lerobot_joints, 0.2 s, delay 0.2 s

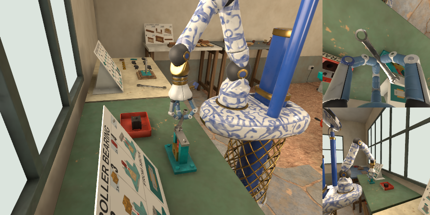R joints 11 16 36 122 -7 47 -59, 383 149 105, -7 6 -100, 3 100 6, 7, tips 0 -8 133, 17 9 133, -6 3 132. Torso joints 533. Base. Camera 624 802 508, -21 -86 -46, -97 22 2
{"j1.pos": 10.9, "j2.pos": 16.4, "j3.pos": 36.5, "j4.pos": 122.2, "j5.pos": -6.7, "j6.pos": 47.0, "j7.pos": -58.9, "grip.pos": 5, "thumb_x.pos": 0.0, "thumb_y.pos": -7.6, "thumb_z.pos": 132.7, "index_x.pos": 17.0, "index_y.pos": 9.5, "index_z.pos": 133.3, "middle_x.pos": -6.4, "middle_y.pos": 3.2, "middle_z.pos": 132.5, "t1.pos": 532.5, "forward.pos": 0.0, "left.pos": 0.0, "turn_left.pos": 0.0}

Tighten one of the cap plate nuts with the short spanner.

{"j1.pos": 4.0, "j2.pos": 10.9, "j3.pos": 33.8, "j4.pos": 128.5, "j5.pos": -0.3, "j6.pos": 41.8, "j7.pos": -28.3, "grip.pos": 0, "thumb_x.pos": 0.0, "thumb_y.pos": -4.6, "thumb_z.pos": 130.4, "index_x.pos": 10.6, "index_y.pos": 6.1, "index_z.pos": 129.6, "middle_x.pos": -1.2, "middle_y.pos": 1.2, "middle_z.pos": 128.7, "t1.pos": 532.5, "forward.pos": 0.1, "left.pos": 0.1, "turn_left.pos": 0.0}
